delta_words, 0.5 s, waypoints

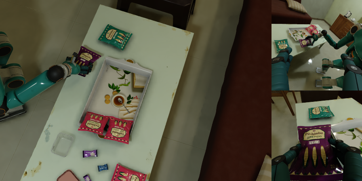R -171 1626 856, 42 68 60, 85 -6 -52, 69, tips 0 -47 146, 12 39 147, -12 39 147. L -338 1313 1157, 24 49 -84, -81 -37 -45, 126, tips 0 75 145, 12 -74 147, -12 -74 147. Camera 1704, 5 91 40, 100 -6 0

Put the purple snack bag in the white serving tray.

R right 11 up 6 near 12 tipnear 1 cw 3 close 2t500501500i500498500m500499500
